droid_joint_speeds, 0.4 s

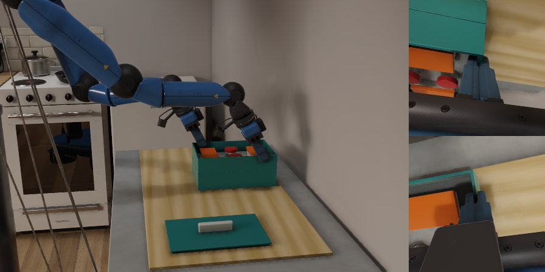R joints -6 39 47 -3 -61 8, 748 -162 113, 44 -1 -90, -2 -100 0, 4. L joints -27 16 85 -11 -77 26, 582 7 113, 44 -1 -90, 2 100 0, 4. Torso joints 783. Base. Camera 346 -1630 627, 14 95 -28, 99 -15 -1

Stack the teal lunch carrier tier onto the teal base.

[0.00, -0.02, 0.06, 0.00, -0.03, 0.00, 0.83, -0.01, 0.01, 0.02, -0.01, -0.04, 0.01, 0.80, 0.000, 0.000, 0.000, 0.000]
